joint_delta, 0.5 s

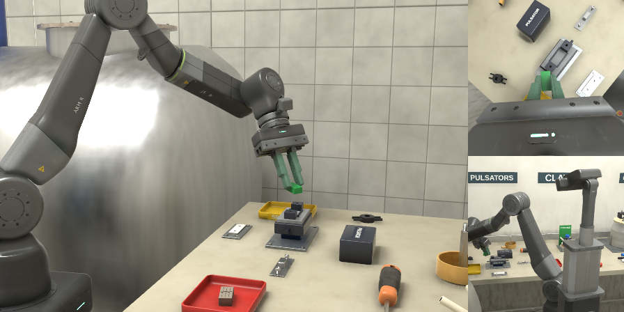R joints -42 39 77 -33 68 -67, 578 246 103, 34 -38 -86, -82 -56 -8, 19. Torso joints 318. Camera 661 -903 367, -18 97 -18, 98 18 0

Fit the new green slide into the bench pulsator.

R573586357587739710481
